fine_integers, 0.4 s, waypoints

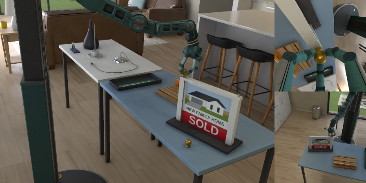R 650 2 317, -26 11 -96, -88 38 28, 25, tips 0 -21 152, 18 10 152, -18 10 152. Base. Camera 100 -1467 890, 18 89 -41, 98 -18 3
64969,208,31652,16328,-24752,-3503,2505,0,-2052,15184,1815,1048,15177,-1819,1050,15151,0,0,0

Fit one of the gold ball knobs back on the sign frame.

64954,150,31628,4334,-30444,-4224,1026,0,-858,14679,526,-146,14388,-523,-48,14351,8,0,-4
